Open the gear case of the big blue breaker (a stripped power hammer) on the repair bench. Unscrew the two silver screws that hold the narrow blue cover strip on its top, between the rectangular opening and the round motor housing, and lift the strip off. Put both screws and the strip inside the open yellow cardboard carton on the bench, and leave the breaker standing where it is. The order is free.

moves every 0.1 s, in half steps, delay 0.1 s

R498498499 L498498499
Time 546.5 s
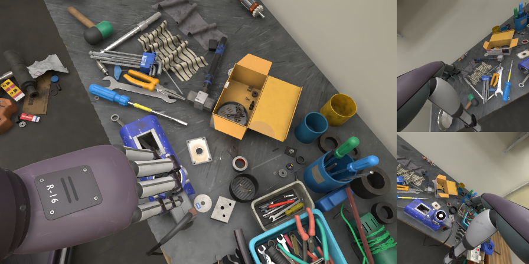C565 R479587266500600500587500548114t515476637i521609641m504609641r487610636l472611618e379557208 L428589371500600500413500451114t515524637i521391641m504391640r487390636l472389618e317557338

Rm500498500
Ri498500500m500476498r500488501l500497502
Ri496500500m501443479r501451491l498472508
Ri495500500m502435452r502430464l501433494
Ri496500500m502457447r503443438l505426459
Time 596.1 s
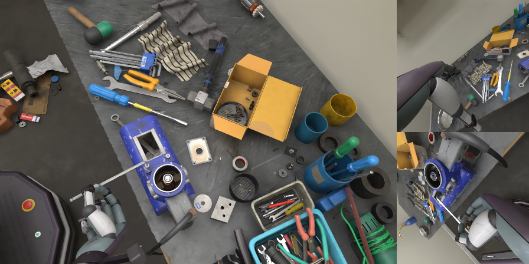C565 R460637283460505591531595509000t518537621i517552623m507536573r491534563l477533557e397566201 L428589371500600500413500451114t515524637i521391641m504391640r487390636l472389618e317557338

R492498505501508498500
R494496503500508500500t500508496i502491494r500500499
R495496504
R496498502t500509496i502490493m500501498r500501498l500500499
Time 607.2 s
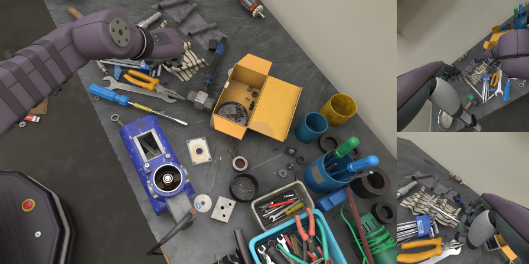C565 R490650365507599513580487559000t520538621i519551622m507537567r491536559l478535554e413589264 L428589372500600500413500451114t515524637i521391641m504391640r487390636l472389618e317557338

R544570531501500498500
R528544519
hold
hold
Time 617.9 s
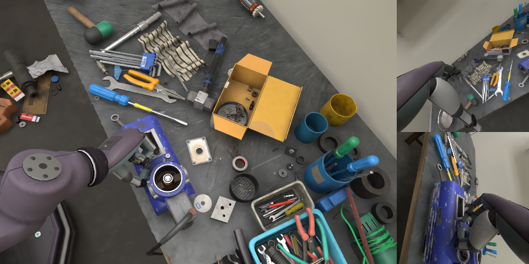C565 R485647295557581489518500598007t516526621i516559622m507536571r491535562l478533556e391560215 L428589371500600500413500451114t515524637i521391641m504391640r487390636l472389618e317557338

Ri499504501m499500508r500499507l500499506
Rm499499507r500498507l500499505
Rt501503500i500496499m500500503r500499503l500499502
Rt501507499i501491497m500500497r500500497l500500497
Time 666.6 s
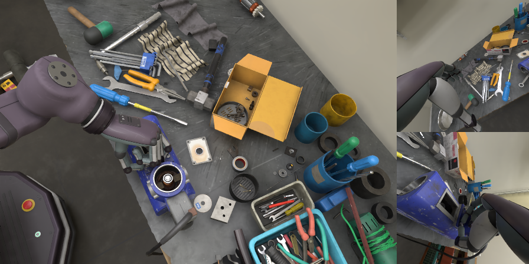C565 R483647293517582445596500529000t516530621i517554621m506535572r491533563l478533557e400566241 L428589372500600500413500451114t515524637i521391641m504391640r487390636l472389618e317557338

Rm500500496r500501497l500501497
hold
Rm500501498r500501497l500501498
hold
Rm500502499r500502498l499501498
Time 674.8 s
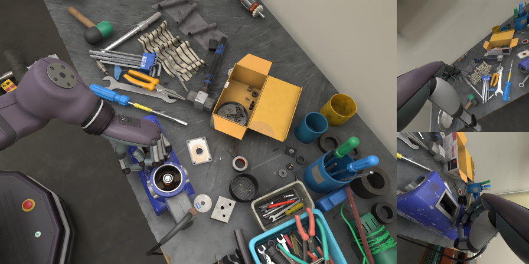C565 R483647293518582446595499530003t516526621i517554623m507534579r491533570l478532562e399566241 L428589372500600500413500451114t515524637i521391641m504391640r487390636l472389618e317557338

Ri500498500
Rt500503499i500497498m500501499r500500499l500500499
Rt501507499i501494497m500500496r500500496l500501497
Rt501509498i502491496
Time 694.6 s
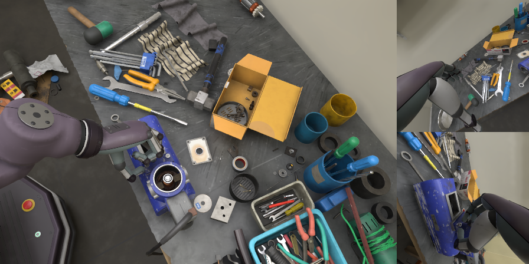C565 R484645294543582463565501576007t516525622i516559623m507535580r491532570l478532563e392560225 L428589372500600500413500451114t515524637i521391641m504391640r487390636l472389618e317557338

hold
hold
hold
Rt501505500i501495500
hold
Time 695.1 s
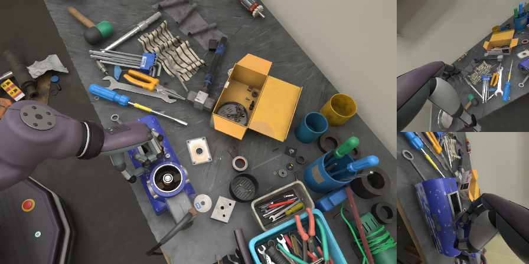C565 R484646294543582463565501576007t516525622i516559623m507535580r491532570l478532563e393561226 L428589372500600500413500451114t515524637i521391641m504391640r487390636l472389618e317557338

Ri501494500
Rt500499499i500498499
Rt500502498i501496497m500500498r500500498l500500498
Rt500504498i501496497m500500496r500500496l500500497
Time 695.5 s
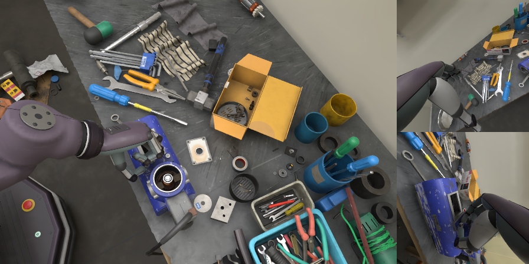C565 R484647294543582463565501576002t516528621i517555622m507535579r491532570l478532563e393561226 L428589372500600500413500451114t515524637i521391641m504391640r487390636l472389618e317557338

Ri501496498l500500497
Ri500498500m500500496r500500496l500500497
Rm500500496r500501496l500500497
Rm500500496l500501497
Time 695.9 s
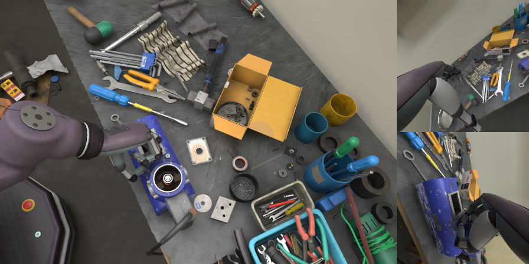C565 R484647294543582463565501576000t516529621i517552621m507535574r491533565l478532559e393561226 L428589372500600500413500451114t515524637i521391641m504391640r487390636l472389618e317557338

Rm500501497r500501498
Rt501502499l499501499
hold
hold
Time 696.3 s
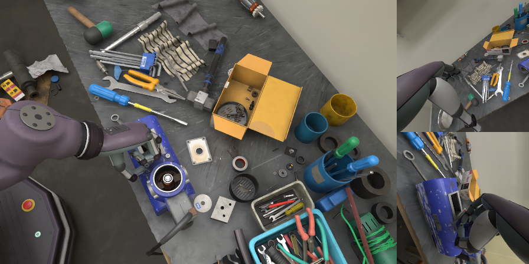C565 R484647294543582462565501576000t516529621i517553622m507536571r491534562l478533556e393561226 L428589372500600500413500451114t515524637i521391641m504391640r487390636l472389618e317557338

hold
hold
R500498500
R500494500
R502492501
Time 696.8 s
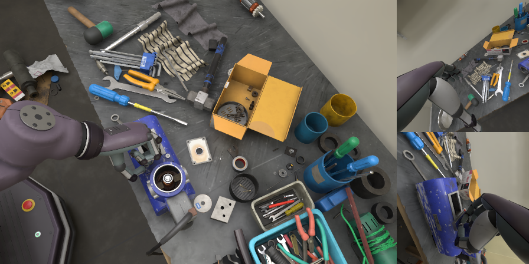C565 R484647294543582462565501576000t516529621i517553622m507536571r491534562l477533556e393561226 L428589372500600500413500451114t515524637i521391641m504391640r487390636l472389618e317557338

R502490501t500502499i500498499
R500492500t500504499i500496499r500501499l500501499
Rt500502500i500497500m500500499r500501498l500501498
Ri500498500l500501499
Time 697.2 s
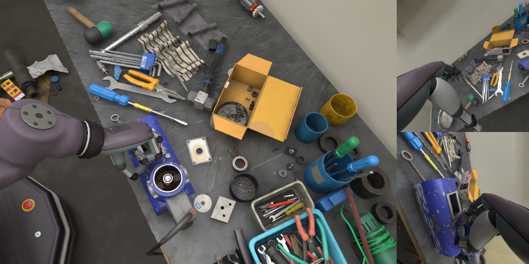C565 R484646294543582463565501576000t516531621i517552622m507536571r491534562l477533556e393561226 L428589372500600500413500451114t515524637i521391641m504391640r487390636l472389618e317557338

Rt500502500r500499500
Ri500497499m500500501r500500501l500500501
Rr500500501
R498496499
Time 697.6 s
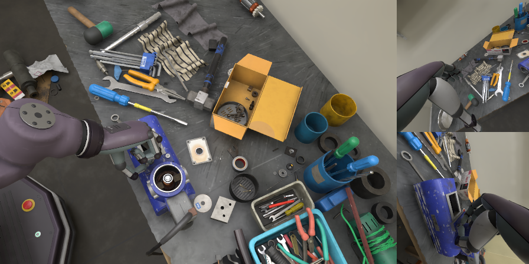C565 R484645294543582463565501576000t516531621i517552623m507536570r491534561l477534555e392560226 L428589372500600500413500451114t515524637i521391641m504391640r487390636l472389618e317557338

R498494499
R498492499
R497490501
R497490501
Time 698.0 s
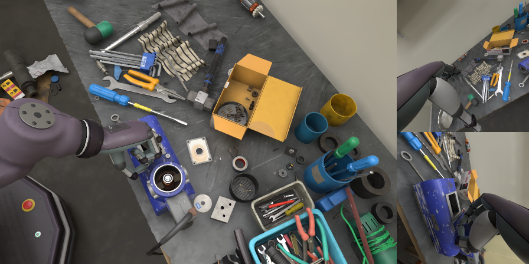C565 R484645294543582462565501576000t516531621i517551623m507536571r491534562l477534556e392560226 L428589372500600500413500451114t515524637i521391641m504391640r487390636l472389618e317557338

R498488499
R498490499
hold
hold
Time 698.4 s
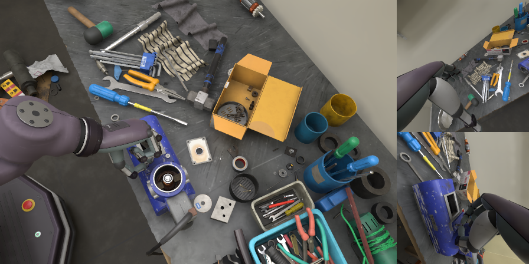C565 R484644294543582463565501576000t516531621i517551623m507536571r491534562l477534556e392560225 L428589372500600500413500451114t515524637i521391641m504391640r487390636l472389618e317557338

hold
R502478501501500498500
R508460507501498498500
R521448515502496497500
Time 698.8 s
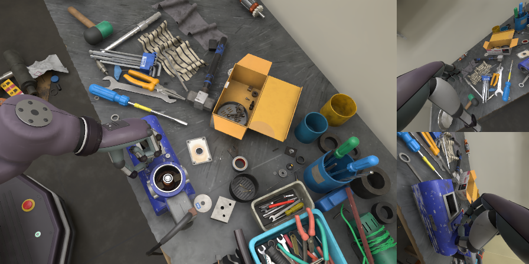C565 R484641295544582463565500576000t516531621i517551623m507536571r491534562l477534556e391560225 L428589372500600500413500451114t515524637i521391641m504391640r487390636l472389618e317557338

R537452524503492495500
R559464535504488493500
R578474546504484489500
R591484558505480487500e552532538
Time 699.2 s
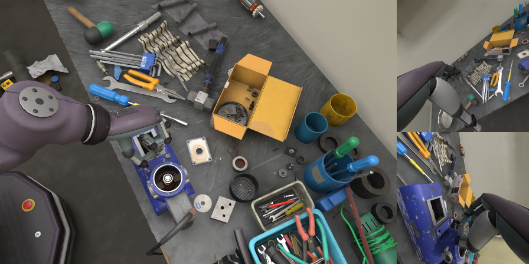C565 R491635299547581466561497579000t516531621i517551623m507536571r491534562l477534556e392560226 L428589372500600500413500451114t515524637i521391641m504391640r487390636l472389618e317557338

R600492566507478483500t501504499i501496498
R602502574507476483500i501496497m500500499r500500499l500500499
R602510583507476483500t501505499i501495497m500501497r500501498l500501498
R597518592506478485500r500501497l500501497
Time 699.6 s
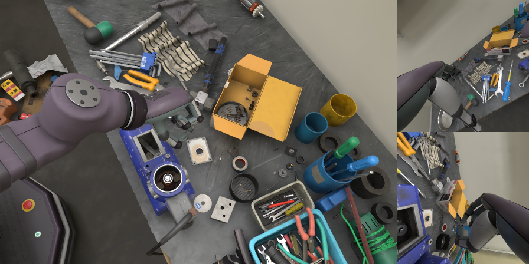C565 R507634310557578475551490585000t517531621i517551622m507536570r491535561l477534555e401566233 L428589372500600500413500451114t515524637i521391641m504391640r487390636l472389618e317557338

R594526597506478485500t500506498i501494497m500501497
R591530602506478485500r500501498
R591532602506478485500
R587534600508480486500t501506498m500500499
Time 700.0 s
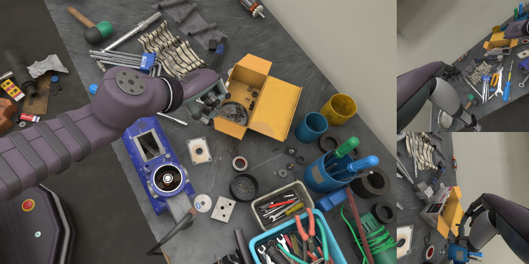C565 R525639328566574485539484591000t516532621i517551622m507538566r491536558l477535552e414581248 L428589372500600500413500451114t515524637i521391641m504391640r487390636l472389618e317557338

R583538595507482488500
R574546583506486490500
R565554566504488493500
R553562545505490496500
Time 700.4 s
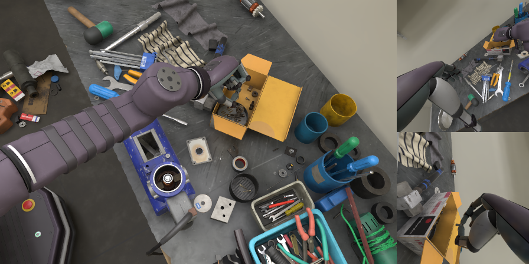C565 R536644341570571492531480593000t517532621i517551622m507537566r491536558l477535552e421594257 L428589372500600500413500451114t515524637i521391641m504391640r487390636l472389618e317557338

R540564526503492499500
R527548509503494499500
R512526503t501505498i501495497l500501499
Rt501503499i501497498
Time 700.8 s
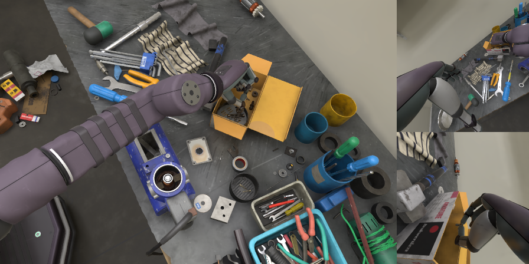C565 R543654346570571496526478594000t517532621i517551622m507537566r491536558l477535552e426610263 L428589372500600500413500451114t515524637i521391641m504391640r487390636l472389618e317557338

Rt500502500m500499502r500499502l500499501
Rm500499503r500499503l500498503
Rm500499504r500499503
Rt500503499i500497499r500499502
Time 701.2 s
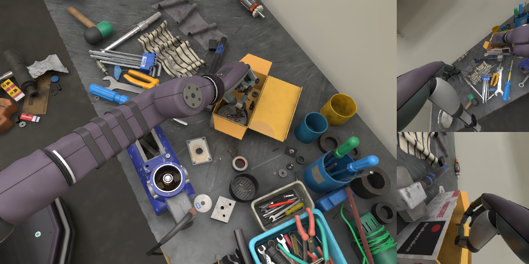C565 R543654346571571497526478594000t517531622i518551622m507536568r491535560l477534554e427611263 L428589372500600500413500451114t515524637i521391641m504391640r487390636l472389618e317557338

R498500499
R502516497501498503500
R509532493501494503500
R512544491502492504500
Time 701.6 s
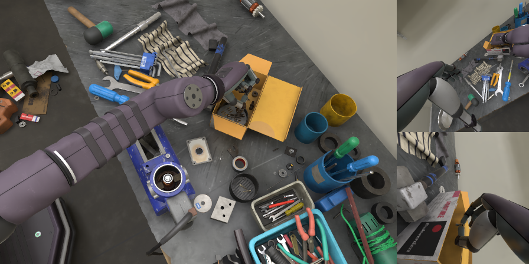C565 R543656346570571498525478594000t517531622i517551623m507536570r491534561l477534555e427612263 L428589372500600500413500451114t515524637i521391641m504391640r487390636l472389618e317557338

R512544491501492503500
R509538493501494503500
R506530494501496503500
R503522495
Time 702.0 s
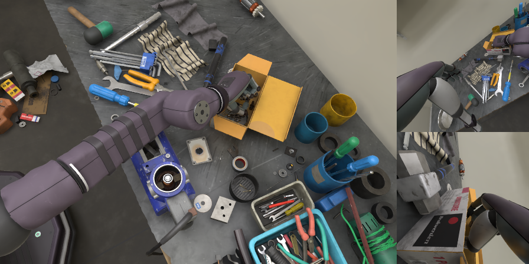C565 R545663345569572501522478595000t517531622i517551623m507536570r491534561l477534555e430619262 L428589372500600500413500451114t515524637i521391641m504391640r487390636l472389618e317557338

R500516496502498501500
R499508497
hold
hold
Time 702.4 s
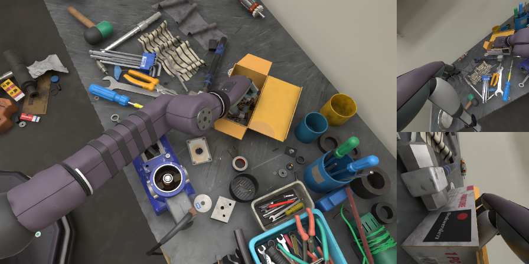C565 R546666345568573502521478595000t517531622i517551623m507536570r491534561l477534555e431621262 L428589372500600500413500451114t515524637i521391641m504391640r487390636l472389618e317557338

hold
Rt500502499i500498499l500500501
Rt500501500i500499500
Rt500499500i500501500l500500499
Rt500497500i500503500l500500499
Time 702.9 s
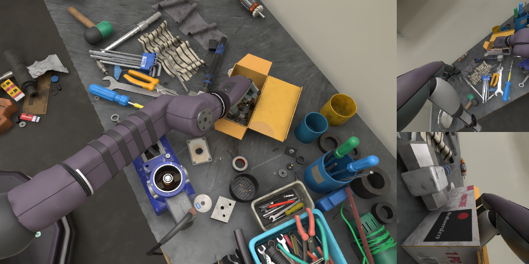C565 R546666345568573502521478595000t517531622i517552623m507536570r491534561l477534555e431622262 L428589372500600500413500451114t515524637i521391641m504391640r487390636l472389618e317557338

Rt499494501i499505499
Rt499494500i499507500m500499504r500499504l500499504
Rt500497499m500499507r500498506l500499505
Rt500500499i500502500m499499507r500498506l500499506
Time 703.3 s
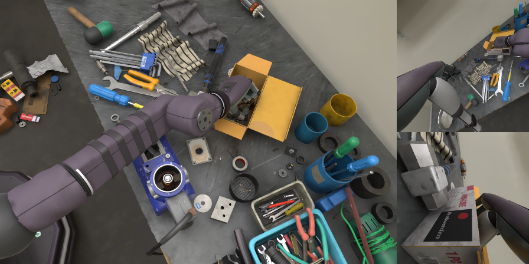C565 R546666345568573502521478595006t516525623i516557623m507536571r491534563l477534555e431622262 L428589372500600500413500451114t515524637i521391641m504391640r487390636l472389618e317557338

R497496498m499500505r500499504l501499504
R493484500498502499500
R489470503499504497500m500500502r500500502l500499501
R484450504498506496500
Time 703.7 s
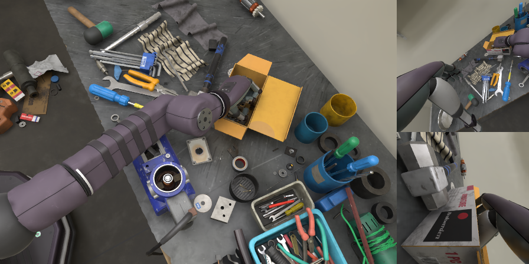C565 R546665345568573502521478595007t516525622i516559623m506535579r491532569l478532562e431621262 L428589372500600500413500451114t515524637i521391641m504391640r487390636l472389618e317557338

R480438507499508495500l500500501
R474428501498510496500
R466422494498512496500e470420499
R459418483499516497500
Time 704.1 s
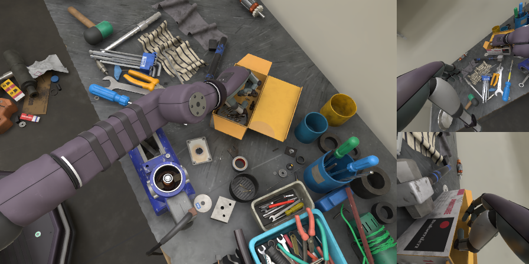C565 R544657346570571498525478594007t516525622i516559623m506535580r491532570l478532563e428613263 L428589372500600500413500451114t515524637i521391641m504391640r487390636l472389618e317557338

R457424475500518500500
R468446476500516500500
R481470482
hold
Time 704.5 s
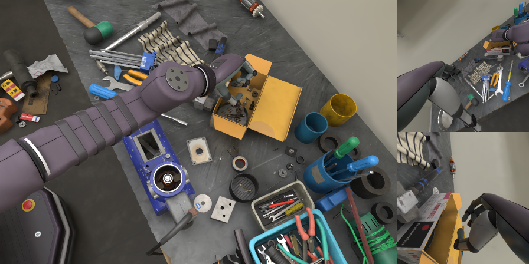C565 R537644343570571491533478592007t516525622i516559623m506535580r491532570l478532563e421598262 L428589372500600500413500451114t515524637i521391641m504391640r487390636l472389618e317557338

hold
hold
hold
R481484484501512503500
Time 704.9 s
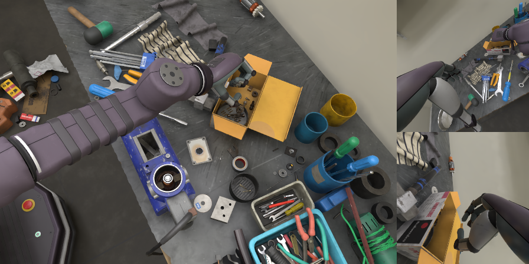C565 R537644342570571490534479591007t516525622i516559623m506535580r491532570l478532563e420597262 L428589372500600500413500451114t515524637i521391641m504391640r487390636l472389618e317557338

R467472469501524505500
R455462457501536505500
R452464451500544507500
R452470451502548508500
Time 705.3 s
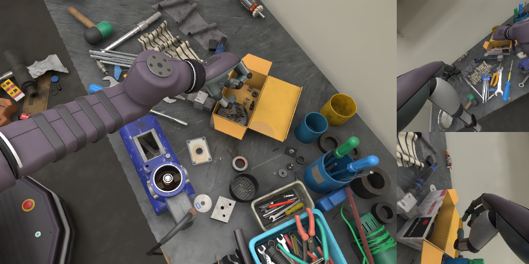C565 R531639336566573480549479585007t516525622i516559623m506535580r491532570l478532563e415589261 L428589372500600500413500451114t515524637i521391641m504391640r487390636l472389618e317557338

R454472452501550510500
R454472452501550510500
R454472452501550510500
R455472450501550510500
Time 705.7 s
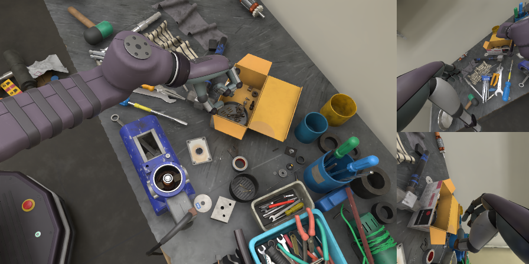C565 R524635328554576465571481568007t516525622i516559623m506535580r491532570l478532563e410584262 L428589372500600500413500451114t515524637i521391641m504391640r487390636l472389618e317557338

R455472450501550510500
R456476453498550511500
R456480453498550511500
R455486457500550512500
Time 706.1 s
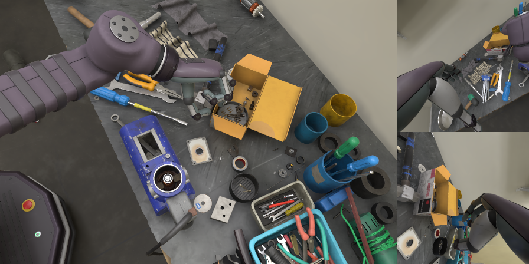C565 R516632319539579452587485546007t516525622i516559623m506535580r491532570l478532563e407583265 L428589372500600500413500451114t515524637i521391641m504391640r487390636l472389618e317557338

R454492459501550510500
R457498463501550510500
R456502465501550510500
R457506467501550510500
